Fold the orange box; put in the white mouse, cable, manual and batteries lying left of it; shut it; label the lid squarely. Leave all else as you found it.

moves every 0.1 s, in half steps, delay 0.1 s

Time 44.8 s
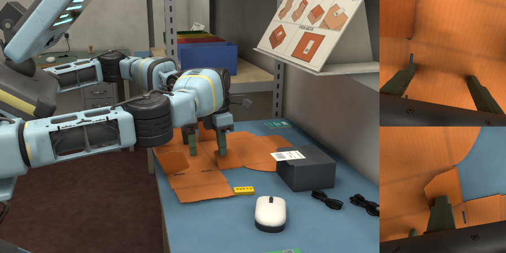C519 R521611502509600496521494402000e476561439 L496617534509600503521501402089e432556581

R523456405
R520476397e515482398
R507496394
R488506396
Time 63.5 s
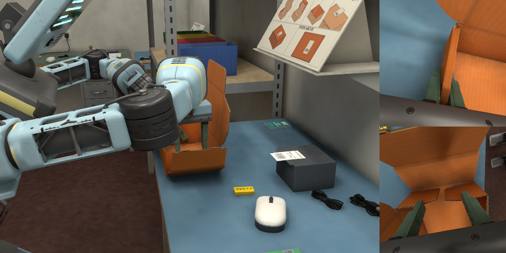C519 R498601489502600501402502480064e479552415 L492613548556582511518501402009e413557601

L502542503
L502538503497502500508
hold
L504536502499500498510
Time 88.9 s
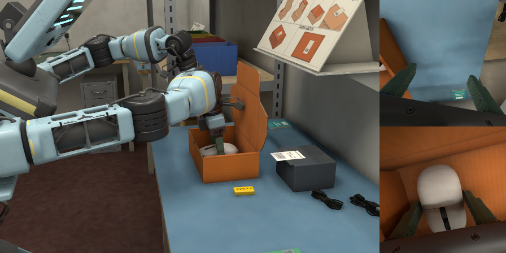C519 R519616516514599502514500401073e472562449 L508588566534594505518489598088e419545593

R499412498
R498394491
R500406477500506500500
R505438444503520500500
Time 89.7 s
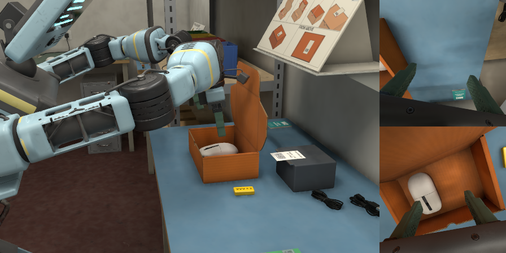C519 R520592496515599502490504401073e477548425 L508588566534594505518489598088e419545593

R509498393507538500500
R507498394506538501500
R510498394507538502500
R518498398507538502500
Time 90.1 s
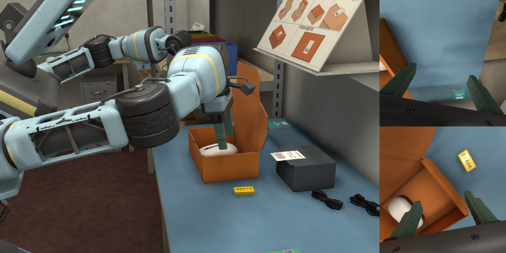C519 R521591473516599502461509408073e477549402 L508588566534594505518489598088e419545593

R529500400506538501497
R541500406506538501500
R551500408507538500496
R555498410507538500500
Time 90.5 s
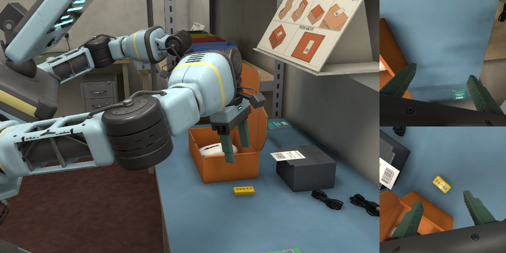C519 R528591452517599503437513423066e475551388 L508588566534594505518489598088e419545593

R553498417506536501496
R534500449503522500500
R512502483502508499496e498496494
R500500500e498494497
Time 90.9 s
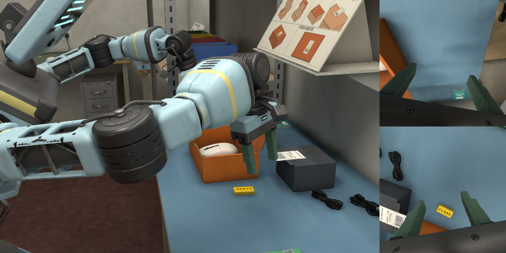C519 R537591438517598503422515439058e473552384 L508588566534594505518489598088e419544593

R498500501500500500497
hold
hold
R498498504 L497500502 B501499500
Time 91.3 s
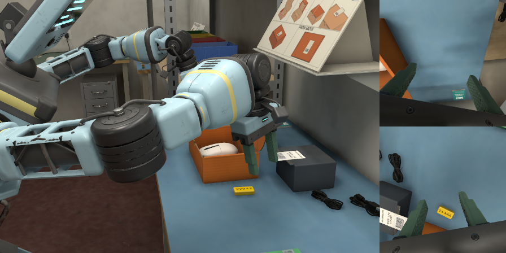C519 R537591438517598503422515439055e473551384 L508588566534594505518489598088e419545593

R495498506500498500500 L494500505 B502498499
R493500508 L490500507 B503498498
R492502509 L486500508 B504498497
R490500513500498500500 L481500512500498500500 B505497496
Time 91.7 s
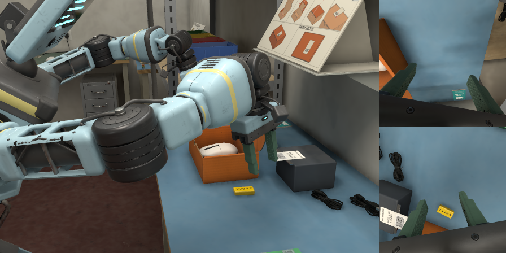C519 R537591438517598503423515439055e474551383 L508588566534594505518489598088e419545594

R488500517 L479500516 B506496495
R485502517500498500500 L477500515500498500500 B508495494
R482502519500498500500 L472500519 B509494494
R480500523500498500500 L469502521501496502500e473496521 B510494493
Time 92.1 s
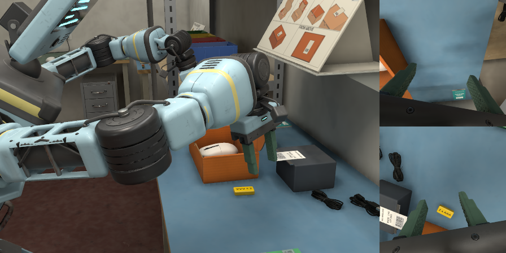C519 R537591438518598503422516439055e477551381 L508588566534594504519489598088e420545596

R478500527500496500500 L465500524e469492521 B510494492
R476500528500496500500 L463500523500498500500 B511493492
R476500528500496500500 L461500525500496500500 B512492492
R475500529 L458500527 B513492491
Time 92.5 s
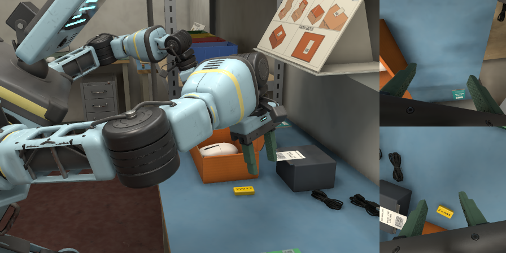C519 R536591438518598503423516439055e480551377 L507588566534594505519488598088e421544598

R475502529500496500500 L459500529500496500500 B513492490
R471500532 L456500531500496500500 B513492490
R468500534500496500500 L453500531500496500500 B514491490
R471500535498496501500 L455500530498496501500 B514491490
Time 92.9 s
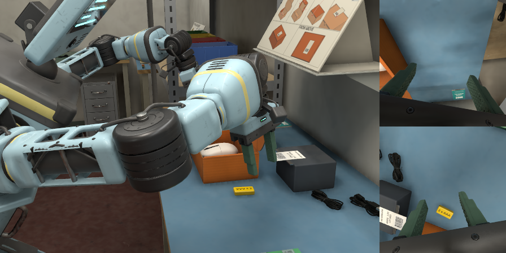C519 R536591438518598503422516439055e485551374 L507588566534594505518488598088e422546601

R473500533500496503500 L455500530500496503500 B514491490
R471500535501496502500 L453500531501496502500 B514491490
R470500533500496500500 L451500532500496500500 B514491489
R471502532500496500500e503488513 L455500530500496500500 B514491489
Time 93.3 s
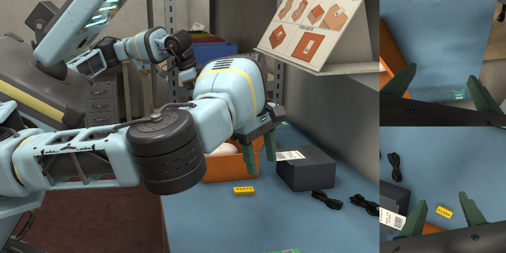C519 R536591438518598503422515439055e490550371 L507588566534594505518488598088e423549602

R471500532500496500500e504490515 L456500528500496500500 B514492490
R471500532500496500500e504498512 L456500528500496500500 B513492491
R475502529500496500500e504496512 L459500529500496500500 B512492491
R475500529500496500500e504498512 L459500526 B512492491
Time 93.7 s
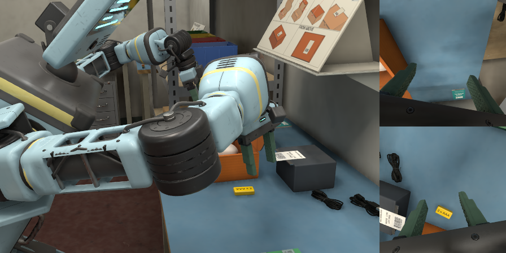C519 R536591438518598502422516439055e494549368 L507588566534594505518488598088e423552602

R478500527500496500500e504498512 L463500523501498502500 B512493492
R479502526 L465502524500496503500 B511494492
R481498525500498500500 L470500520 B510494493
R480500520 L471500517500498500500 B508494494
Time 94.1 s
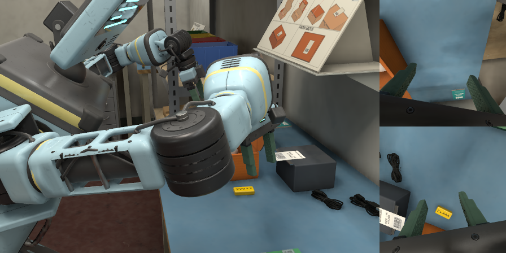C519 R536591438518598502422516439055e498548366 L508588566534594505519489598088e424554601

R483500518501498502500 L475498517 B507495495
R487500515 L478500514500498500500 B507496495
R488500514500498500500 L483502513 B506497496
R491502512 L486502511500498500500 B505497497
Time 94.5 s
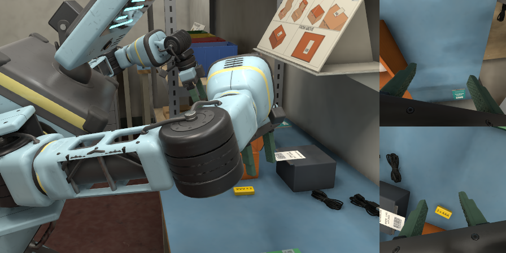C519 R536591438518598503422516439055e501548365 L507588566534594504519489598088e424557601

R493500508500498500500 L489500506 B503498497
R495500504 L492498503
hold
hold
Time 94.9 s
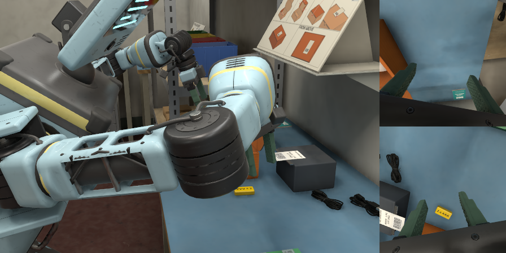C519 R536591437518598503422516439055e502548365 L507588566534594505519488598088e424557600

hold
hold
R537500509506504505500 L542514513492498493500
R575500519513508510500 L582526528488494487500
